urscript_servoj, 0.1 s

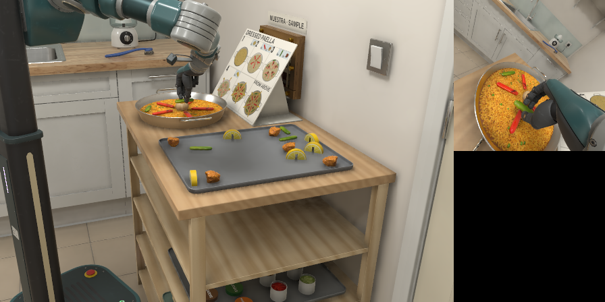R joints 57 71 -85 116 102 -34 -48, 409 -141 90, 4 14 -99, 27 95 14, 12, tips 15 33 125, 23 61 125, 6 59 126, -10 41 60, -21 40 54. Torso joints 804. Base. Camera -541 -1327 519, 64 66 -38, 72 -69 1
servoj([0.9994, 1.2402, -1.4793, 2.0266, 1.7789, -0.6011, -0.8371])
rq_move(223)
set_thumb([0.015, 0.033, 0.125])
set_index([0.023, 0.061, 0.125])
set_middle([0.006, 0.059, 0.126])
set_ring([-0.010, 0.041, 0.060])
set_little([-0.021, 0.040, 0.054])
set_torso([0.804])
set_base([0.000, 0.000, 0.0000])

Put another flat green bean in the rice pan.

servoj([1.0562, 1.0886, -1.5190, 1.9900, 1.6113, -0.5633, -0.5931])
rq_move(255)
set_thumb([0.016, 0.039, 0.123])
set_index([0.023, 0.059, 0.125])
set_middle([0.006, 0.056, 0.124])
set_ring([-0.010, 0.041, 0.059])
set_little([-0.020, 0.040, 0.054])
